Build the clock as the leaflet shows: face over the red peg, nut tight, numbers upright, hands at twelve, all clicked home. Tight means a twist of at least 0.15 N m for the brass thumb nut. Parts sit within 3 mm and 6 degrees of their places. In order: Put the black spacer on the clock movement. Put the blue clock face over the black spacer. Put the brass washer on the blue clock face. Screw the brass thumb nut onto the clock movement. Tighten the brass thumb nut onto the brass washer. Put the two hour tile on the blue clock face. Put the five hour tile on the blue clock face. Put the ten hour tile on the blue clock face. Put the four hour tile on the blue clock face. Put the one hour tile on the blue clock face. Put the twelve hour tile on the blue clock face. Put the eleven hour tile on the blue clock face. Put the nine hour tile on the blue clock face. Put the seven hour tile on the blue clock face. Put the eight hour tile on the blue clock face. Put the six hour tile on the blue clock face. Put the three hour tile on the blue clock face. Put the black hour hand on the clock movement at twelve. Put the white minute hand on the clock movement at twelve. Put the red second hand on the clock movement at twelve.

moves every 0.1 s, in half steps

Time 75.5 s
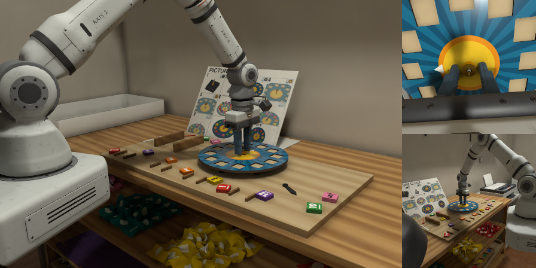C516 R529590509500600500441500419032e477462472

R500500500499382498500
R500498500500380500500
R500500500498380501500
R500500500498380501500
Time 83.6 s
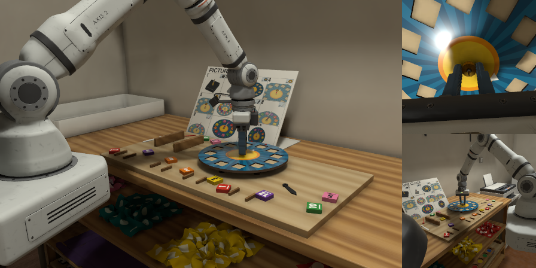C516 R529590509500600500519500598022e477463472

R500500500500544500500
R500502500500590500500
R500502500500610500500
R500502500500610500500
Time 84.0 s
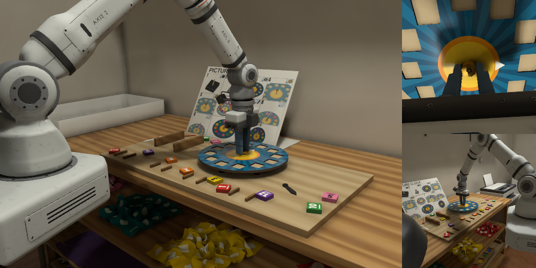C516 R529590509500600500572500569022e477463472

R500504500500610500500
R500504500502610499500
R500504500502610499500
R500504500501610502500
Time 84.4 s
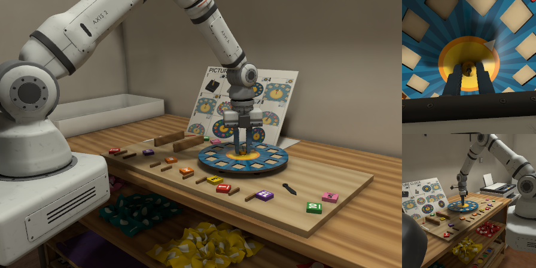C516 R529590509500600500600500506022e477463472

R500504500501610502500
R500504500500610500500
R500504500500610500500
R500504500503610501500
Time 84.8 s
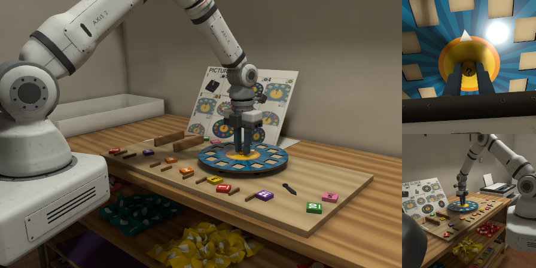C516 R529590509500600499566499425022e477463472

R500504500502610499500
R500504500500610500500
R500504500501610502500
R500504500503610501500
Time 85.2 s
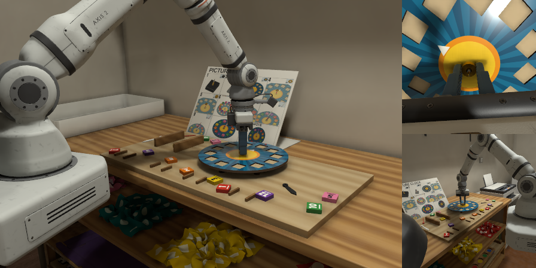C516 R529590509500600499492499400022e477463472

R500504500502610499500
R500504500502610499500
R500504500503610501500
R500504500503610501500
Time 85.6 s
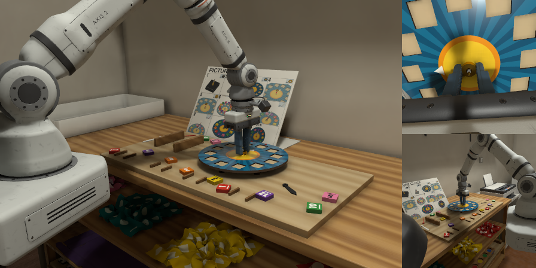C516 R529590509500600500423500437022e477463472

R500504500501610502500
R500504500500610500500
R500504500500610500500
R500504500500610500500
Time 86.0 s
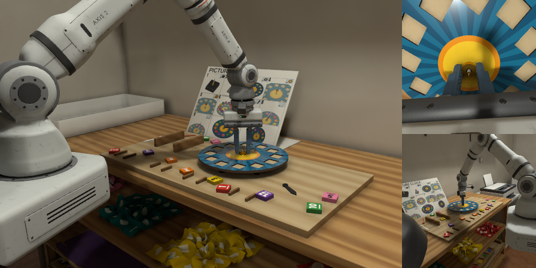C516 R529590509500600499401500512022e477463472

R500504500502610499500
R500504500502602499500
R500504500501566502500
R500504500500526500500
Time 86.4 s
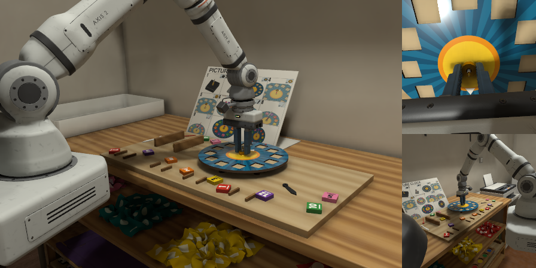C516 R529590509500600500423500564022e477463472

hold
hold
R500502500500498500510
R500500500500490500500
R500500500500450500500
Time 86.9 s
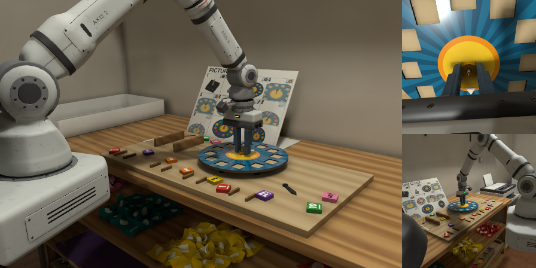C516 R529591509500600500423500564028e477463472

R500498500500408500500
R500498500500386500500
R500500500500380500500
R500500500499380498500
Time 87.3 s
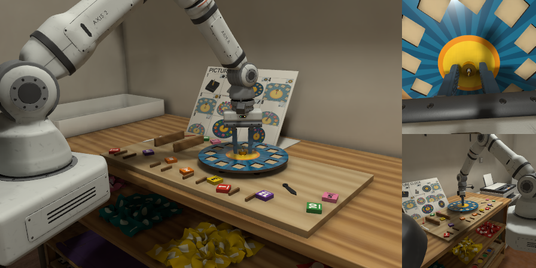C516 R529590509500600500400500494032e477463472

R499500498499380498500
R500500500498382501500
R500500500498382501500
R500500500500380500500
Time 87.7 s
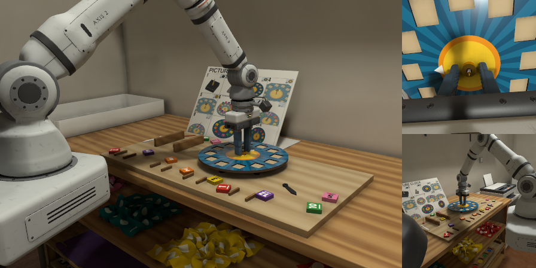C516 R529591509500600500440500420032e477463472

R499498498500380500500
R502498499499380498500
R500500500499382498500
R498500501500382500500
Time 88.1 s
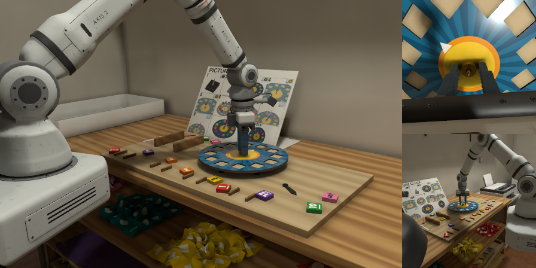C516 R529590509500600500523500403032e477463472

R500500500498380501500
R502500499497380499500
R500500500499380498500
R500500500500380500500
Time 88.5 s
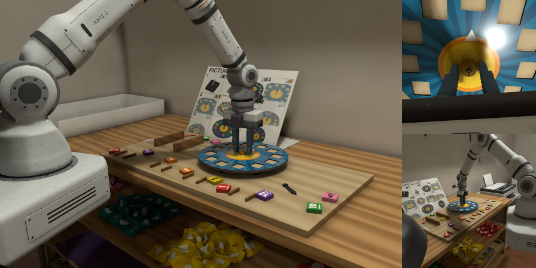C516 R529590509500600500590500456032e477463472

R499500498500382500500
R500500500499382498500
R500498500499380498500
R500498500497380499500
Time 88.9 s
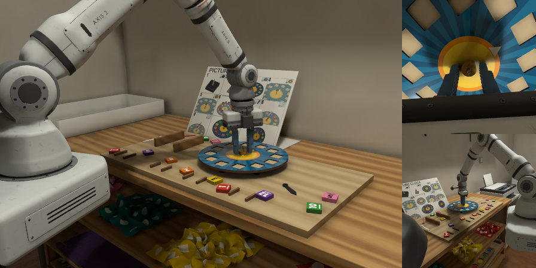C516 R529590509500600500592500540032e477463472

R500500500498382501500
R500500500500382500500
R500500500500388500480
R499500498500428500500
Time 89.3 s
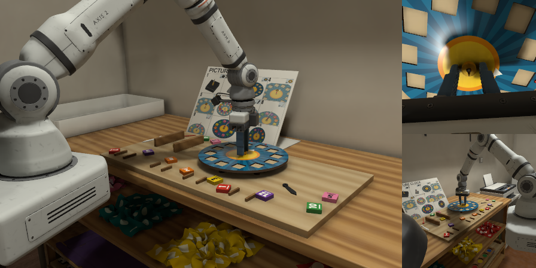C516 R529590509500600500530500595032e477463472

hold
R500500500500496500500
hold
hold
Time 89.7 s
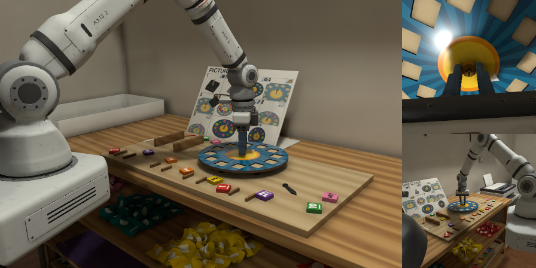C516 R529591509500600500519500598022e477463472

hold
hold
R500500500500546500500
R500500500500590500500
R500500500500608500500
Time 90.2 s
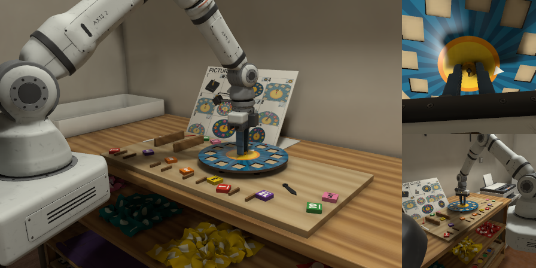C516 R529591509500600500557500582022e477463472

R500502500502610499500
R500502500502610499500
R500502500500610500500
R500504500501610502500
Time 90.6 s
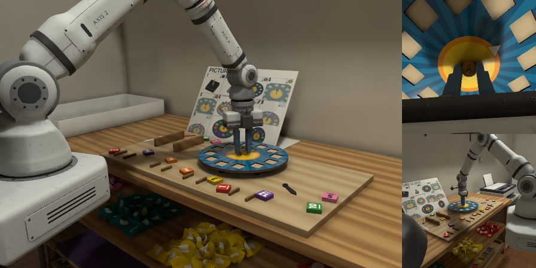C516 R529591509500600499599500516022e477463472

R500504500502610499500
R500502500502610499500
R500502500501610502500
R500502500501610502500
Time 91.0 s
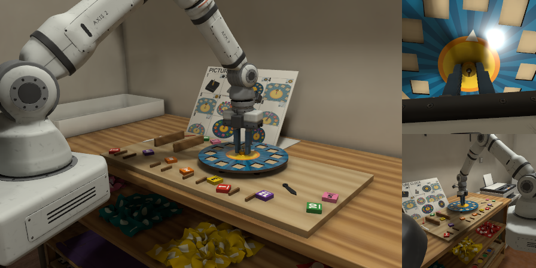C516 R529591509500600500580500440022e477463472

R500502500500610500500
R500502500502610499500
R500502500503610501500
R500502500503610501500
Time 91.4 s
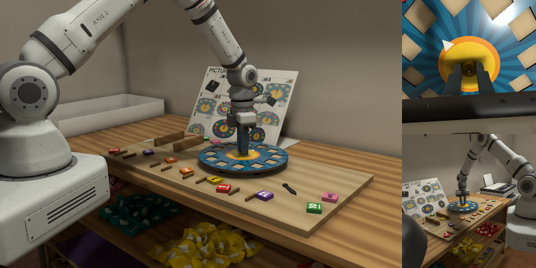C516 R529591509500600500512500401022e477463472

R500502500501610502500
R500502500500610500500
R500502500502610499500
R500502500502610499500
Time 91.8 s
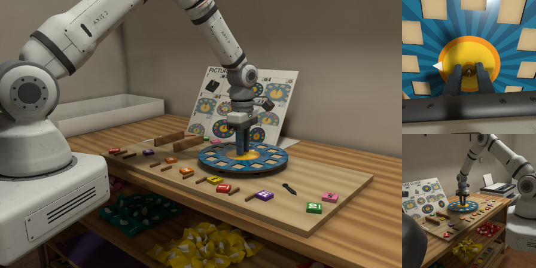C516 R529591509500600499445499416022e477463472

R500502500503610501500
R500502500503610501500
R500502500502610499500
R500502500500610500500
